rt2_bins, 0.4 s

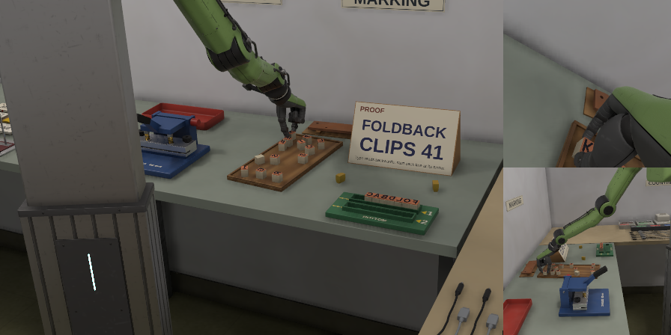R 527 -425 36, 0 1 -100, 80 -60 0, 8, tips 15 32 124, 16 64 125, 6 45 63, -10 43 56. Base. Camera -1465 -436 813, 91 6 -41, 4 -100 -6

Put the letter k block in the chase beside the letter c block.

0 124 126 153 134 133 105 255 128 128 128 128 128 128 128 128 128 128 128 128 128 128 128
